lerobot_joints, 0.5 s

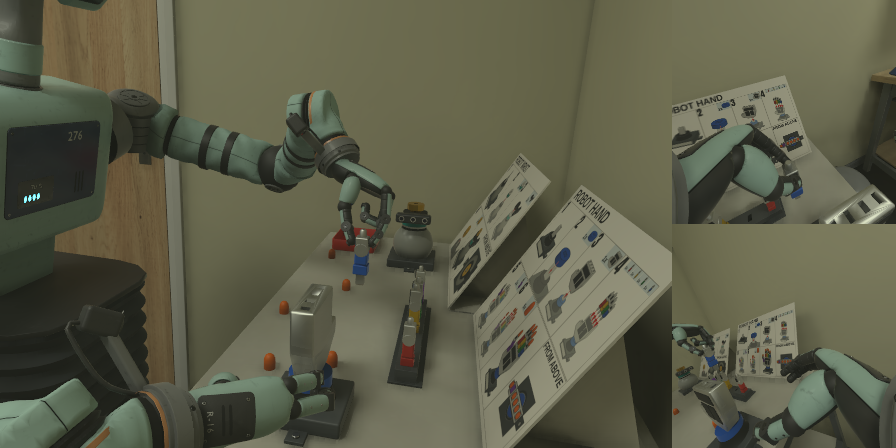R joints 33 53 -4 81 137 -70 24, 571 -281 151, -11 92 -38, 98 16 8, 63, tips 12 1 104, 18 77 105, 3 77 105. L joints 78 31 -41 93 73 -87 102, 604 -38 221, 0 -55 -84, -100 -1 0, 6, tips 13 -26 104, 13 -53 105, 5 -37 54. Torso joints 189. Base. Camera 707 -669 411, -21 94 -26, 97 22 4
{"right_j1.pos": 33.1, "right_j2.pos": 52.9, "right_j3.pos": -4.2, "right_j4.pos": 80.6, "right_j5.pos": 137.3, "right_j6.pos": -70.0, "right_j7.pos": 24.4, "right_grip.pos": 78, "right_thumb_x.pos": 12.5, "right_thumb_y.pos": 1.2, "right_thumb_z.pos": 104.4, "right_index_x.pos": 17.5, "right_index_y.pos": 76.8, "right_index_z.pos": 105.4, "right_middle_x.pos": 3.1, "right_middle_y.pos": 77.1, "right_middle_z.pos": 105.3, "left_j1.pos": 77.7, "left_j2.pos": 30.9, "left_j3.pos": -40.7, "left_j4.pos": 92.8, "left_j5.pos": 73.2, "left_j6.pos": -87.3, "left_j7.pos": 101.9, "left_grip.pos": 8, "left_thumb_x.pos": 12.5, "left_thumb_y.pos": -26.0, "left_thumb_z.pos": 104.2, "left_index_x.pos": 12.9, "left_index_y.pos": -52.6, "left_index_z.pos": 105.0, "left_middle_x.pos": 5.0, "left_middle_y.pos": -37.1, "left_middle_z.pos": 53.7, "t1.pos": 189.5, "forward.pos": 0.0, "left.pos": 0.0, "turn_left.pos": 0.0}

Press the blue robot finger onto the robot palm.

{"right_j1.pos": 33.1, "right_j2.pos": 52.9, "right_j3.pos": -4.3, "right_j4.pos": 80.8, "right_j5.pos": 137.2, "right_j6.pos": -69.9, "right_j7.pos": 24.5, "right_grip.pos": 79, "right_thumb_x.pos": 12.5, "right_thumb_y.pos": 0.8, "right_thumb_z.pos": 104.4, "right_index_x.pos": 17.5, "right_index_y.pos": 76.8, "right_index_z.pos": 105.4, "right_middle_x.pos": 3.2, "right_middle_y.pos": 76.8, "right_middle_z.pos": 105.3, "left_j1.pos": 84.7, "left_j2.pos": 20.7, "left_j3.pos": -45.8, "left_j4.pos": 92.3, "left_j5.pos": 70.6, "left_j6.pos": -94.3, "left_j7.pos": 115.9, "left_grip.pos": 0, "left_thumb_x.pos": 12.9, "left_thumb_y.pos": -34.1, "left_thumb_z.pos": 101.9, "left_index_x.pos": 14.0, "left_index_y.pos": -44.7, "left_index_z.pos": 102.7, "left_middle_x.pos": 5.0, "left_middle_y.pos": -37.0, "left_middle_z.pos": 53.7, "t1.pos": 189.4, "forward.pos": 0.0, "left.pos": 0.0, "turn_left.pos": 0.0}
